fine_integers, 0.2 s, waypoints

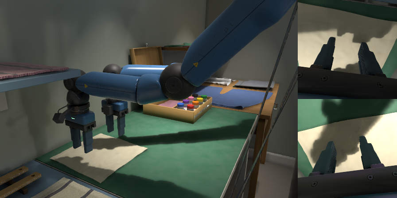R 588 21 60, 0 -1 -100, -94 33 0, 46. L 641 176 62, 0 0 -100, 95 -32 0, 46. Base. Camera 234 794 426, 26 -93 -27, -96 -27 -1
58784,2093,5952,18187,-25581,76,4603,64084,17650,6180,25540,18241,-39,4633,0,0,0

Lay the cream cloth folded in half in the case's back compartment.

58708,2197,5513,18188,-25582,77,4603,64008,17754,5739,25539,18241,-37,4633,-19,-14,1
